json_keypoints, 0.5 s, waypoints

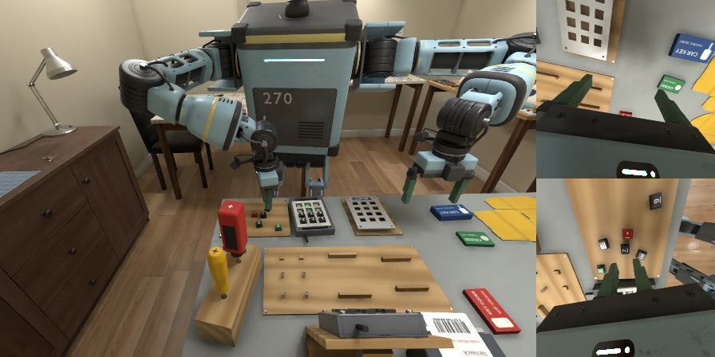R 329 -53 59, 0 1 -100, -94 -35 0, 26. L 345 370 128, 1 -1 -100, -17 99 -1, 110. Base. Camera 901 62 510, -83 -16 -53, -17 98 -3
{"right": {"points": [328.9, -54.8, 178.7, 350.5, -45.2, 58.8, 307.2, -61.1, 58.6]}, "left": {"points": [343.2, 370.8, 247.6, 333.7, 434.2, 127.1, 355.5, 306.0, 128.1]}, "base": [0.0, 0.0, 0.000]}

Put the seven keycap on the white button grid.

{"right": {"points": [327.9, -68.0, 155.6, 350.7, -62.5, 35.7, 305.1, -70.0, 35.6]}, "left": {"points": [343.4, 370.9, 247.3, 333.9, 434.3, 126.8, 355.7, 306.2, 127.7]}}
